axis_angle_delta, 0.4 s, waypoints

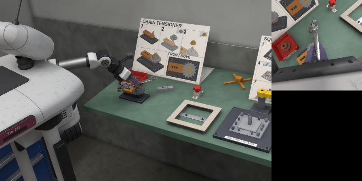R 749 121 113, 60 -22 -77, -34 -94 0, 17. Base. Camera -322 -1034 1000, 58 63 -51, 68 -72 -12

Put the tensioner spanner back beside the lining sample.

position: 9.1 -12.8 -1.4; rotation: 0.00 -0.01 1.00 26.5; gripper: 0.0
base: 0.0 0.0 0.0
